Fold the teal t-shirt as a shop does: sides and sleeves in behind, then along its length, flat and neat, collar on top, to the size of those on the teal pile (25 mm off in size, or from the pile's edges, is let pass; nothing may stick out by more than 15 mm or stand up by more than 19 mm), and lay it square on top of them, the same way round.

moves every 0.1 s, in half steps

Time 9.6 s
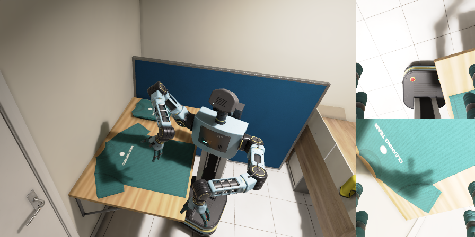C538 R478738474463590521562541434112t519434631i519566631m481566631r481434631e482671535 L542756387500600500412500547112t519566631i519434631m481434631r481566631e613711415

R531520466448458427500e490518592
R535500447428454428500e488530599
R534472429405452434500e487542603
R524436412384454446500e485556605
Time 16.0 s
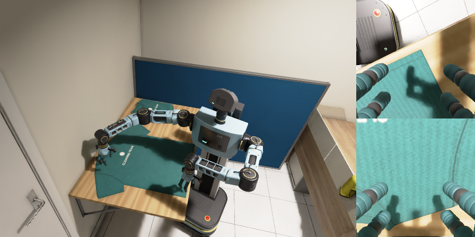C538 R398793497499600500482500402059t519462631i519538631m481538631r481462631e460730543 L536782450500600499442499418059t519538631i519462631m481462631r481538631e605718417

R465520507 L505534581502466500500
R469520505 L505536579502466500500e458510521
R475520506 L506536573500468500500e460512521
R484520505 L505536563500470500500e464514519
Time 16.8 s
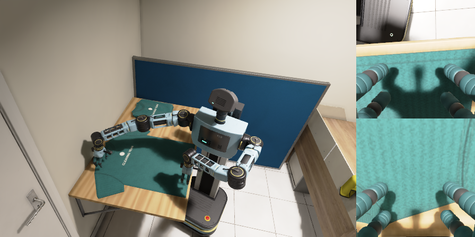C538 R390801499498600500482500402059t519462631i519538631m481538631r481462631e460734529 L537795471501600500476500403059t519538631i519462631m481462631r481538631e594724423

R504520500 L503542510500486502500
R504518500 L502544504
R504516500 L502542502
L502530500
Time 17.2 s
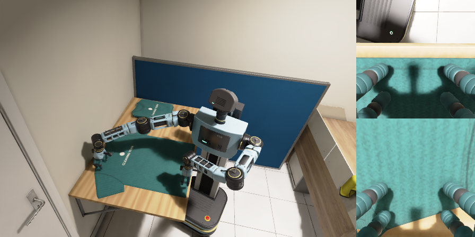C538 R390804499498600500481500402059t519462631i519538631m481538631r481462631e461735526 L537803472500600500482500402059t519538631i519462631m481462631r481538631e593728424

L504514500500500500500
R506498502 L504504500
hold
hold
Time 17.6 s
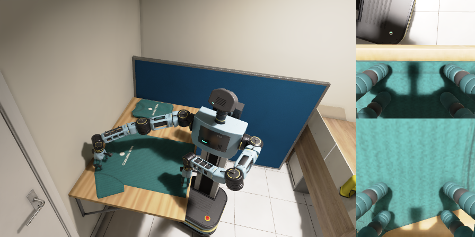C538 R390805499498600501481500402059t519462631i519538631m481538631r481462631e461736526 L537805472500600500482500402059t519538631i519462631m481462631r481538631e593729424

hold
hold
hold
L504498500
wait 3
R506500502 L502502502
R506504502 L502506502
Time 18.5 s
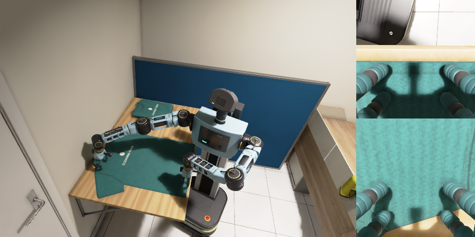C538 R390805499498600501481500402059t519462631i519538631m481538631r481462631e461736526 L537805472500600500482500402059t519538631i519462631m481462631r481538631e593729424

R506508502 L502510502
R506510501 L502512500
R506510501 L502512500
R508510501 L502514500
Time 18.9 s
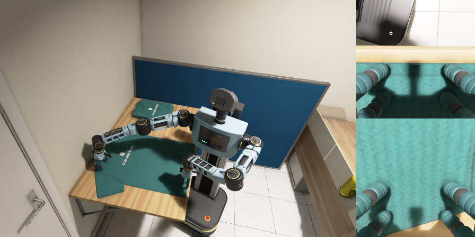C538 R390807499498600501481500402059t519462631i519538631m481538631r481462631e462736524 L537807472500600500482500402059t519538631i519462631m481462631r481538631e593730424

R508508503 L502512500
R506506502 L502510500
R506504502
L502504500
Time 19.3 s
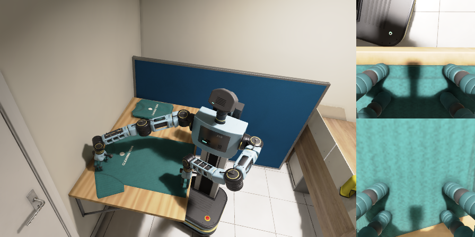C538 R390809499498600500481500402060t519462631i519538631m481538631r481462631e462737523 L537808472500600500482500402059t519538631i519462631m481462631r481538631e593731425

hold
hold
hold
R504500500t500505500i500495500m500495500r500505500 Lt500495500i500505500m500505500r500495500
hold
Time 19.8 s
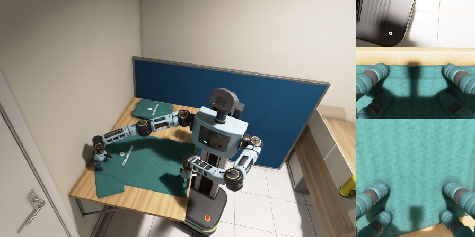C538 R390809499498600500481500402057t519464631i519537631m481536631r481464631e462737523 L537809472500600500482500402057t519536631i519463631m481463631r481536631e593731425

Rt500505500m500495500r500505500 Lt500495500r500495500
Rt500505500i500495500m500495500r500505500 Lt500495500i500505500m500505500r500495500
Rt500505500i500495500m500495500r500505500 Lt500495500i500505500m500505500r500495500
Rt500505500i500495500m500495500r500505500 Lt500495500i500505500m500505500r500495500
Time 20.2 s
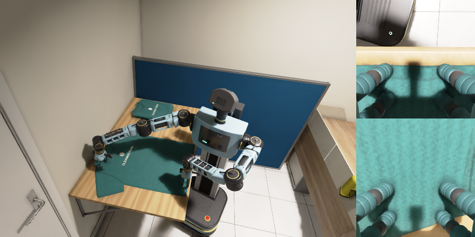C538 R390809499498600501481500402048t519469631i519533631m481531631r481469631e462737523 L537809472500600500482500402048t519531631i519467631m481468631r481531631e593731425

Rt500505500i500495500m500495500r500505500 Lt500495500i500505500m500505500r500495500
Rt500505500i500495500m500494500r500506500 Lt500495500i500505500m500505500r500495500
Rt500505500i500495500m500494500r500506500 Lt500495500i500505500m500505500r500495500
Rt500505500i500495500m500494500r500506500 Lt500495500i500499500m500505500r500495500
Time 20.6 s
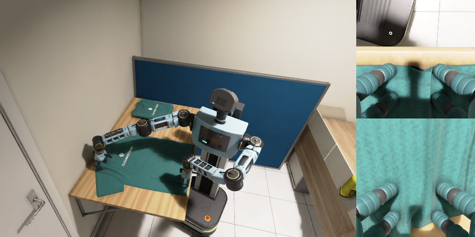C538 R390809499498600501481500402039t519474631i519529631m481525631r481474631e462737523 L537808472500600500482500402039t519526631i519471631m481471631r481527631e593731425

Rt500505500i500495500m500494500r500506500 Lt500495500m500505500r500495500
Rt500505500i500495500m500494500r500506500 Lt500495500i500498500m500505500r500495500
Rt500505500i500495500m500494500r500506500 Lt500495500m500505500r500495500
Rt500505500i500495500m500494500r500506500 Lt500495500m500505500r500495500
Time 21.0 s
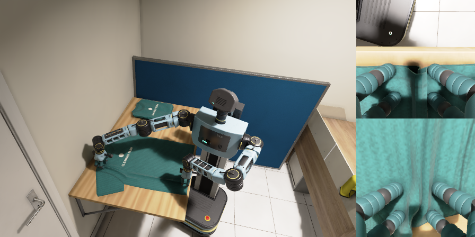C538 R390809499498600501481500402029t519479631i519524631m481519632r481480632e462737523 L537808472500600500482500402034t519520631i519470631m481475631r481521631e593731425

Rt500505500i500495500m500494500r500506500 Lt500496500m500505500r500495500
Rt500505500i500495500m500494500r500506500 Lt500496500m500506500r500495500
Rt500505500i500495500m500493499r500507499 Lt500496500r500495500
Rt500505500i500495500m500493499r500507499 Lt500496500m500506500r500495500
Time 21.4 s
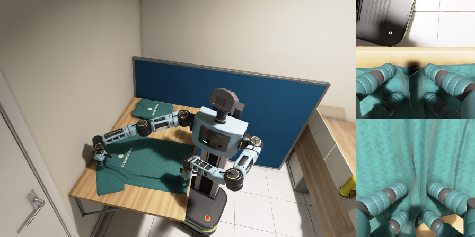C538 R390808499498600501481500402019t519485631i519519631m481513631r481486632e462737523 L537808472500600500482500402029t519515631i519470631m481479631r481516631e593731425

Rt500505500i500495500m500494500r500506500 Lt500496500m500506499r500495500
Rt500505500i500495500m500494500r500506500 Lt500496500m500506499r500495500
Rt500505500i500495500m500494500r500506500 Lt500496500m500506499r500495500
Rt500506500i500495500m500493499r500507499 Lt500496500m500505500r500495500
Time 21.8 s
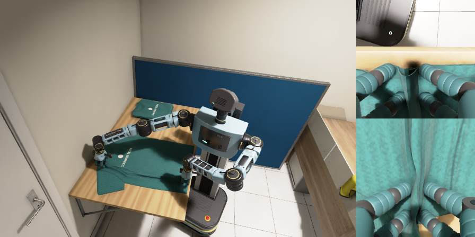C538 R390808499498600501481500402009t519490632i519515631m481510633r481489633e462737523 L537808472500600500482500402024t519510631i519470631m481483631r481511631e593731425

Rt500506500i500495500m500492499r500503499 Lt500496500m500505500r500495500
Rt500506499i500494499m500497498 Lt500496500m500505500r500495500
Rt500503499i500493499 Lt500496501m500506500r500495500
Rt500502499i500495499 Lt500496501m500506500r500495500
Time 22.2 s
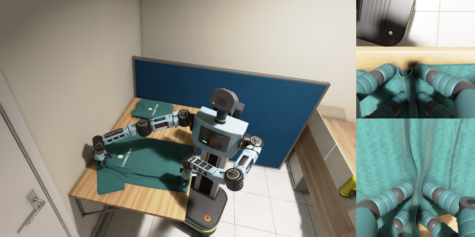C538 R390808499498600501482500402006t519492632i519513632m481510632r481489633e462737523 L537808472500600500482500402019t519505631i519470631m481486632r481506631e593731425

Rt500512494i500484493m500481491r500518491 Lt500496501m500506500r500495500
Rt500523487i500468481m500465479r500534479 Lt500495499m500502499r500494499
Rt500531478i500458466m500455463r500544464 Lt500490495i500516497m500517492r500484492
Ri500458467 Lt500481488i500534488m500534480r500469479
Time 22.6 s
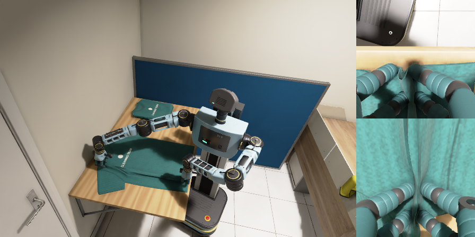C538 R390808499498600500482500402003t518493631i519512631m481508632r481490632e462737523 L537808472500600500482500402004t519497629i519477630m481487632r481504632e593731425

Lt500475480i500545475m500545465r500459463
Lt500478483i500539477m500545465r500459463
hold
Li500537478
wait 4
R504500502 L502502500
R504492502e500490500 L502492500e498490502
R504476500e500474498 L502478500e498474502
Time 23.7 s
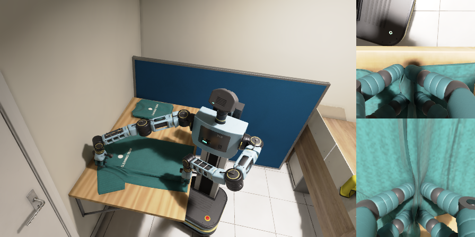C538 R390808499498600501482500402003t518493631i519511631m481508632r481490632e462737523 L537808472500600500482500402000t518495627i519480629m481487632r481504631e593730425

R504456500e500458500 L504458500e498458502
R506438501e497446512 L504442502e500446500
R508434503e497446514 L504438502e500446500
R508440505e499448506 L504442500e500448500
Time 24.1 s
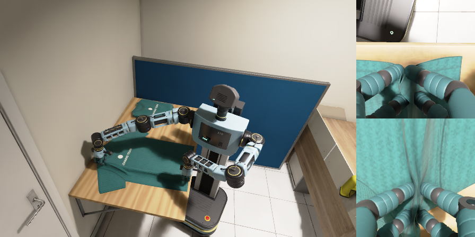C538 R390800499498600501482500402003t518493631i519511631m481508632r481490632e461729525 L537800472500600500482500402000t518495627i519480629m481487632r481504631e593722424

R506442502e500448498 L502444500e500446500
R506446502e500448496 L502448500e500448500
R506444501e500446496 L502446500e498446500
R506444502e500448496 L504446500e500448500
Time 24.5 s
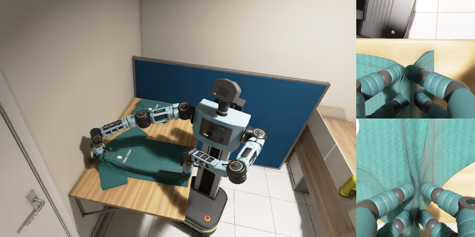C538 R390791499498600501482500402003t518493631i519511631m481508632r481490632e461719526 L537790472500600500482500402000t518495627i519480629m481487632r481504631e593713424

R506446502e501450494 L504448500e500450500
R506448502e502452494 L504452500e500452500
R506452501e503454488 L502454500e498452502
R506460501e506458476 L502462500e498456504
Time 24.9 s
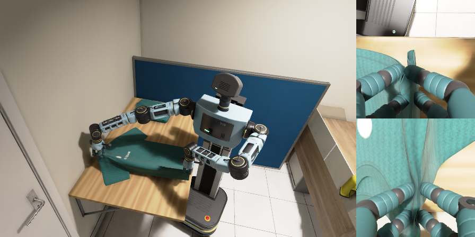C538 R390782499498600501482500402003t518493631i519511631m481508632r481490632e461711525 L537782472500600500482500402000t518495627i519480629m481487632r481504631e593704424

R506474502e506472476 Le498472504
hold
hold
R506496501
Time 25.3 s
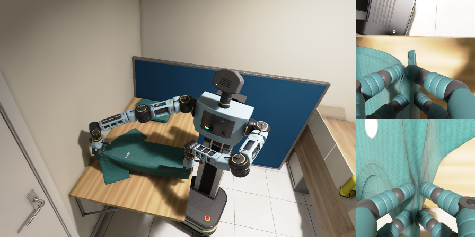C538 R390779499498600501482500402003t518493631i519511631m481508632r481490632e462707523 L537779472500600500482500402000t518495627i519480629m481487632r481504631e593701425

hold
hold
hold
hold
R508490503e498496500 L504492500
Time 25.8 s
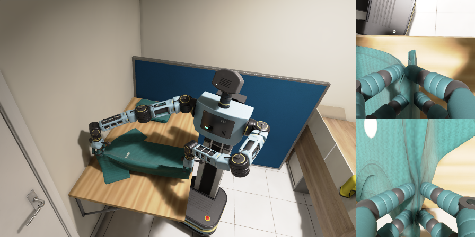C538 R390779499498600501482500402003t518493631i519511631m481508632r481490632e462707522 L537779472500600500482500402000t518495627i519480629m481487632r481504631e593701425

R508480503e500484500 L504482500e500484500
R508466503e500470500 L504468500e500470500
R508452503e500456498 L502454502e498456502
R508438503e498446506 L504442502e498446500
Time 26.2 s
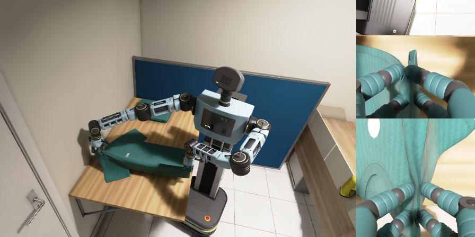C538 R390775499498600501482500402003t518493631i519511631m481508632r481490632e462703523 L537775472500600500482500402000t518495627i519480629m481487632r481504631e593696425

R508426503e497438516 L502430500e500438500
R506430502e497440510 L504432500e500440500
R506440502e500446500 L502442500e500446500
R506446502e501450494 L504448500e498450500
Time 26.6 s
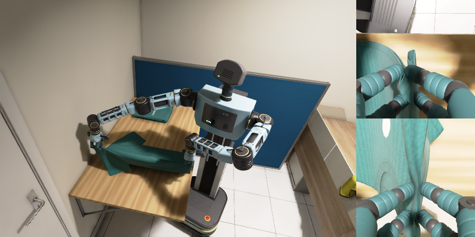C538 R390764499498600501482500402003t518493631i519511631m481508632r481490632e461693526 L537764472500600500482500402000t518495627i519480629m481487632r481504631e593686424

R506448501e502452494 L502452500e498452502
R506446501e500452496 L504450500e500452500
R508448503e500454496 L504452500e500454500
R508448503e502452494 L504450500e500452500
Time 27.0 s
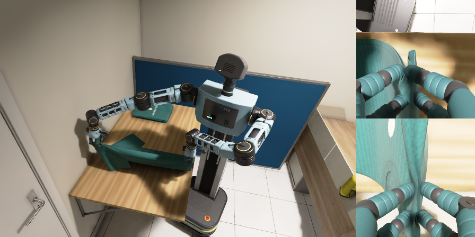C538 R390755498498600501482500402003t518493631i519511631m481508632r481490632e461684526 L537755472500600500482500402000t518495627i519480629m481487632r481504631e593678424

R508446503e503450492 L504448500e498448502
R508444503e501446492 L504444500e498446502
R506440502e501444494 L502442502e498444502
R506444502e501448494 L502446502e498448502
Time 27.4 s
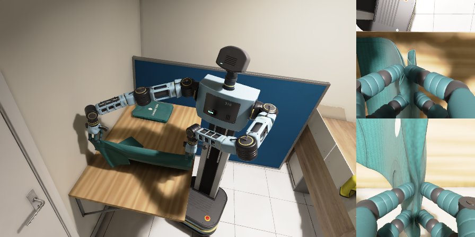C538 R390746499498600501482500402003t518493631i519511631m481508632r481490632e461675526 L537746472500600500482500402000t518495627i519480629m481487632r481504631e593669424

R506450502e503454490 L504452502e498452502
R508460503e506460480 L504464500e498460502
R508474501e506472476 L504476500e498472502
R508486501e507486483
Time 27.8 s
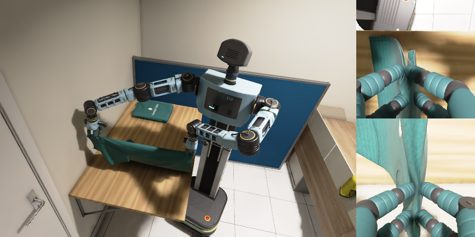C538 R390740499498600500482500402003t518493631i519511631m481508632r481490632e462668524 L537739472500600500482500402000t518495627i519480629m481487632r481504631e593661425

Re505496490
hold
hold
hold
hold
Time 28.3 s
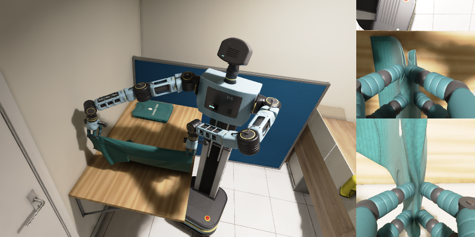C538 R390739499498600500482500402003t518493631i519511631m481508632r481490632e462667523 L537739472500600500482500402000t518495627i519480629m481487632r481504631e593661425

hold
R510484499500500498500 L507488493
R512474497498500496500 L507478487
R515464493 L510468479
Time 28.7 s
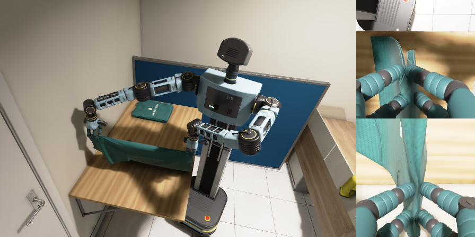C538 R390737498500600500482500402003t518493631i519511631m481508632r481490632e462667523 L537737471500600500482500402000t518495627i519480629m481487632r481504631e594660424

R517460491498502500500 L512462477498502502500
R519454490 L514458475
R521452488498504502500 L514454473498504500500
R521448486 L517450469
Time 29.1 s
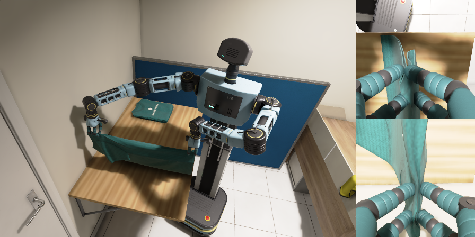C538 R392730496499600500480499402003t518493631i519511631m481508632r481490632e460664531 L539730466499600499480499402000t518495627i519480629m481487632r481504631e597656421

R521446484496504500500 L519448465498504500500
R522442480t501530479 L519444461
R524440480496504500500 L521444460496504500500
R526440480496504500500 L524442458496504500500
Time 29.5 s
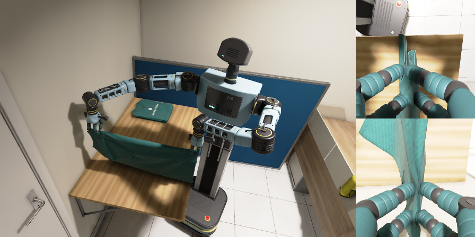C538 R395721492499600498479497402003t518493631i519511631m481508632r481490632e460661536 L542721459499600498478498402000t518495627i519480629m481487632r481504631e603651418

R528440480496504502500 L526442456496504500500
R530442478496504502500 L526442454496504502500
R532442475496506502500 L528444452496504502500
R534442475496506500500 L530446450496506500500
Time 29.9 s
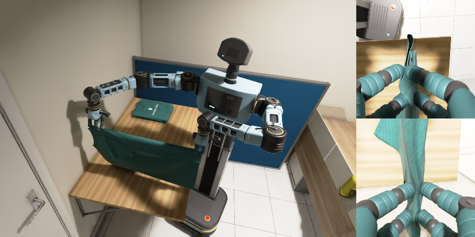C538 R400711488498600495476495403003t518493631i519512631m481508632r481490632e459658541 L546711451498600495476495403000t518495627i519480629m481487632r481504631e611645415

R538446473496506500500 L531448446496506500500
R538448473494506499500 L533450445494506499500
R541452471494506501500 L533452445494506501500
R545452472494506501500 L535454443494506501500t500479484
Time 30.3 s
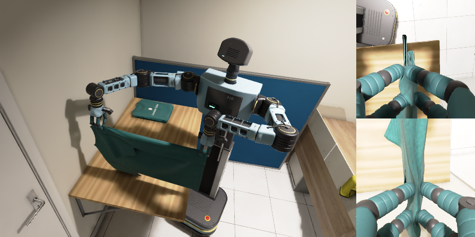C538 R406703483497600492473492404003t518493631i519512631m481508632r481490632e459656543 L551703442498600493473492404000t518495627i519480629m481487632r481504632e621641414

R547454470494506501500e499486508 L537454441494506501500
R549454470494506501500 L541456439494504501500
R551454468494506501500 L541456439492504501500
R553454468494506501500 L543456437492506501500
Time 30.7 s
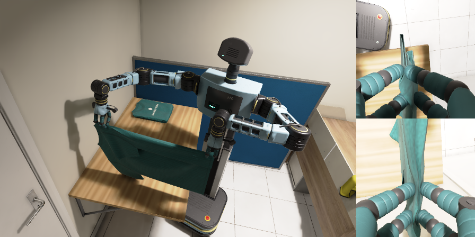C538 R414695478496599489470489405002t518493631i519512631m481508632r481490632e460654545 L557695431496599489470489405000t518495627i519480629m481487632r481504632e631639413

R555456469494506501500 L543456437492506501500
R555458469492506501500 L545458438492506501500
R557458467492508501500 L545460438492506501500
R559460467492508501500 L547462438492508501500
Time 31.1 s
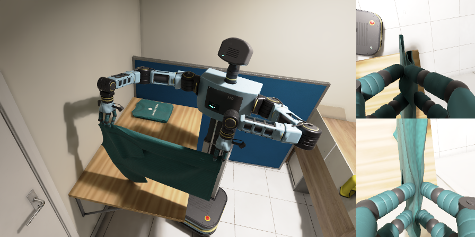C538 R423688472494599485466484407002t518493631i519512631m481508632r481490632e460653546 L564688420495599485466484407000t518495627i519480629m481488632r481504632e642637414

R561460467492508501500 L550462436492506501500
R563464467492506501500 L550466436492506503500
R563466467492506501500 L552468436492506503500
R563468467492506503500 L551470438492506503500
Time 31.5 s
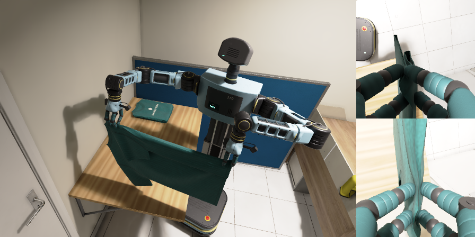C538 R433682466492598481463480409002t518493631i519512631m481508632r481491632e460652546 L572682409492598481463480409000t518495627i519480629m481488632r481504632e652638416

R563470467492506503500 L549470440492506503500e549500518
R563474469492506503500e499492488 L549474442492506503500e543502518
R561476471492506501500 L549476442492506503500e541504517
R561478471492506501500 L549478444492506503500e539506517
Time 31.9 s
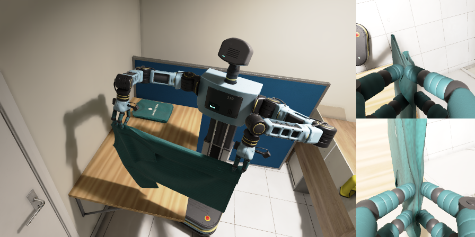C538 R443678461489597477461475412002t518493631i519512631m481508632r481491632e460651545 L580678398489597478461475412000t518495627i519480629m481488632r481504632e660638420

R561480471492506501500 L547480446492506503500
R558484473494506501500 L544484450492506501500
R554486474494506501500 L544486450492504501500
R552488476494506501500 L542488453492504501500
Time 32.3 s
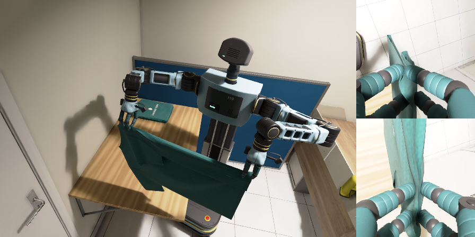C538 R452675456487596474458471414002t518494631i519512631m481508632r481491632e459651542 L588675389487596474458471414000t518495627i519480629m481488632r481504632e666640423

R550488478494504503500 L540490457494504503500
R546490482494504503500 L535490461494504503500
R544492484494504503500 L533492465494504503500
R539494485 L531494468494504501500
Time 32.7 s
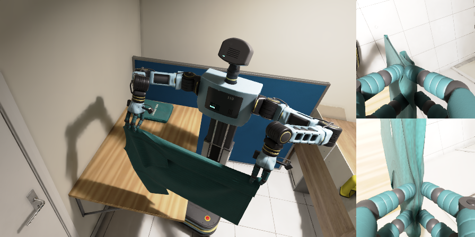C538 R460674452484594471457467416002t518494631i519512631m481508632r481491632e459651539 L594674382485595471457467416000t518495627i519480629m481488632r481504632e671641425

R533494487496504502500 L526496474496504502500
R521496492 L517496483
R510498497498502500500
L504498500498500500500
